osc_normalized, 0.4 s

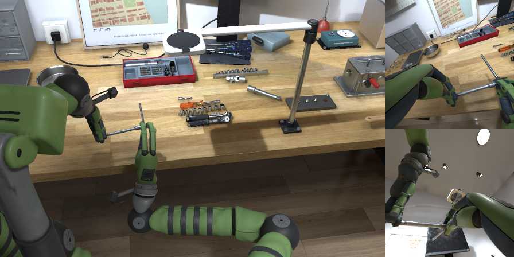R 431 248 906, 69 66 31, 3 -44 90, 4, tips 13 36 146, 23 56 145, 6 53 144. L 335 320 905, 9 -15 -98, -50 -86 9, 0, tips 14 -39 145, 24 -47 144, 5 -47 145. Camera -140 -351 1628, 60 45 -66, 60 -80 0

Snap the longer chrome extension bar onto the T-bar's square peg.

[0.000, 0.000, 0.000, 0.000, 0.000, 0.000, 1.00, 0.000, 0.000, 0.000, 0.000, 0.000, 0.000, 0.000, 0.000, 0.000, -0.039, 0.035, -0.007, 0.000, 0.000, 0.000, 1.00, 0.001, 0.009, -0.001, 0.000, 0.000, 0.000, -0.001, -0.006, -0.002]
